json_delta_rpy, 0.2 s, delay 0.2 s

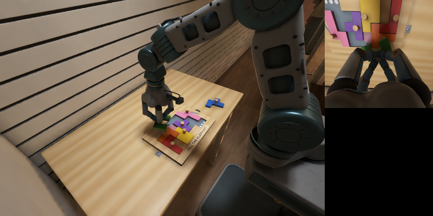R 507 209 848, 2 -3 -100, 63 78 -1, 9, tips 0 -14 157, 14 0 157, 0 14 157, -15 0 157. Camera 176 522 1302, 52 -53 -67, -73 -68 -3

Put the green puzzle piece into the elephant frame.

{"arm": {"position": {"x": -2.6, "y": -18.1, "z": -12.5}, "rotation": {"roll": -0.1, "pitch": -0.1, "yaw": -5.2}, "grip": 0.00}}
